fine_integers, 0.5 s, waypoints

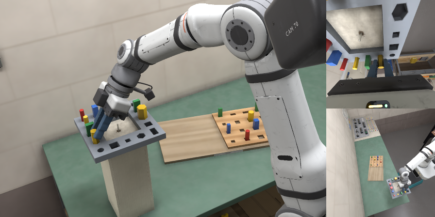R 556 237 1134, 7 57 -82, -99 11 0, 17. Camera -229 483 1738, 72 -41 -56, -54 -84 -7
55635,23700,113373,-17499,19623,5532,1714

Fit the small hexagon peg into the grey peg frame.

55630,23711,113057,-17503,19619,5518,3214
